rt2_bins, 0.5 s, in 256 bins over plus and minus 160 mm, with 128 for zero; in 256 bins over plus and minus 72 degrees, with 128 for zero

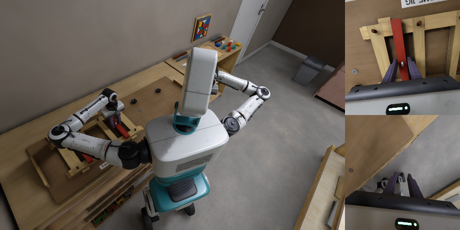R 359 -300 156, 0 0 -100, -43 -90 0, 35. L 432 266 53, 0 0 -100, -40 92 0, 35. Base. Camera -300 267 984, 57 -31 -76, -36 -93 11

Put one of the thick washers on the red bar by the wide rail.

0 128 128 128 128 128 128 185 128 128 138 128 128 128 180 128 128 128
